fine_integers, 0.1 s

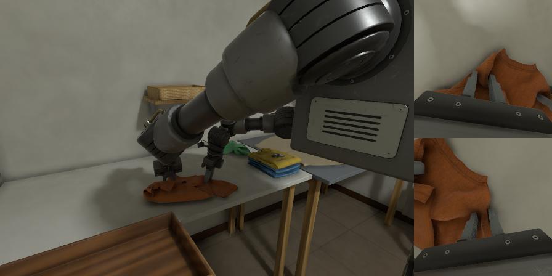R 606 -49 776, 21 9 -97, 36 -93 -1, 25. L 689 102 780, 32 -23 -92, -44 -90 8, 25. Base. Camera -48 532 1234, 72 -63 -29, -66 -75 0
60589,-4870,77570,-30172,-5612,-3449,2478,68895,10192,78025,28580,-6342,5512,2527,0,0,0

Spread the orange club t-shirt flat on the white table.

60481,-4604,77256,-30217,-5624,-3373,2285,69091,10430,77910,28615,-6310,5543,2280,8,0,-4
